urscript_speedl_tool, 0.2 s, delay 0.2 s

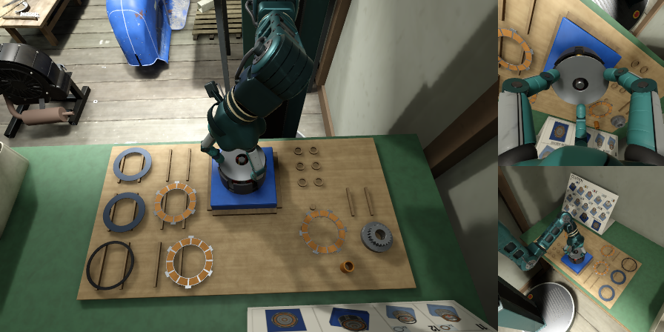R -21 495 281, 4 100 1, 100 -4 3, 78, tips 0 -46 152, 42 24 153, -41 24 152. Base. Camera 1450, -1 89 46, 100 1 0

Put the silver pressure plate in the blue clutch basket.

speedl(in_tool([-0.001, -0.009, 0.014, 0.00, 0.00, 0.00]), a=5)
rq_move(146)
set_thumb([0.000, 0.000, 0.000])
set_index([0.000, 0.000, 0.000])
set_middle([0.000, 0.000, 0.000])
set_base([0.000, 0.000, 0.00])
